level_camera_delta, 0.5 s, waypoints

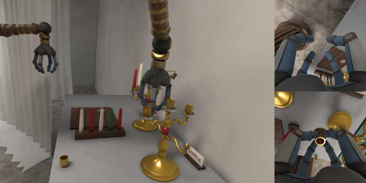R 98 243 733, -1 100 1, -19 1 -98, 25, tips 0 -22 178, 22 0 178, 0 22 178, -22 0 178. L -630 209 1194, 0 100 0, -5 0 100, 59, tips 0 40 179, 39 0 179, 0 -39 179, -39 0 179. Camera 468, 3 24 97, 99 -11 0

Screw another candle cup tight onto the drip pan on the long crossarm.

R500500500500479500505t500497500i503500500m500502500r497500500 L500500500500500500499t500501501i500500500m500500500r500500500
